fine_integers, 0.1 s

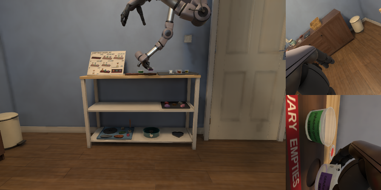R 238 -404 861, -76 -27 -59, 34 -94 0, 58, tips 15 7 124, 23 79 125, 5 81 125, -11 41 61, -27 38 55. L 347 287 1141, 0 0 -100, -100 0 0, 96, tips 15 12 123, 26 -105 124, 5 -106 125, -16 -106 122, -40 -102 103. Base. Camera 278 1209 913, 3 -98 -20, -100 -2 -2
23848,-40370,86130,26371,4577,-13349,5788,1524,698,12443,2337,7872,12511,500,8099,12513,-1150,4095,6071,-2726,3825,5535,34696,28705,114125,-22214,22189,3,9600,1502,1198,12309,2592,-10542,12444,500,-10619,12530,-1612,-10633,12168,-3972,-10202,10319,0,0,0

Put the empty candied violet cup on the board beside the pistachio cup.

24431,-40357,85548,26404,4602,-13284,4321,1499,1147,12452,2343,7611,12482,500,7986,12454,-1136,4097,6094,-2702,3831,5527,34638,28703,114104,-22222,22210,7,9600,1502,1197,12309,2592,-10542,12444,500,-10619,12530,-1612,-10633,12168,-3972,-10202,10319,-3,-8,1
